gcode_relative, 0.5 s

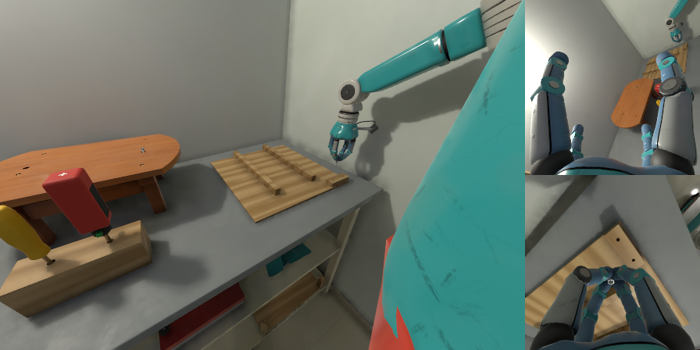R 306 -670 93, -1 1 -100, 18 98 1, 0, tips 0 -8 122, 5 0 122, 0 5 122, -7 0 122. L 449 346 578, 34 -94 -7, -94 -34 5, 126, tips 0 73 123, 73 0 123, 0 -73 123, -73 0 123. Base. Head -49 31. Camera 135 -67 366, 56 -64 -52, -75 -66 0

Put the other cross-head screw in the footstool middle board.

T1 G91 G1 X91.5 Y25.2 Z72.4 A0.0 B0.0 C5.6 S0.0
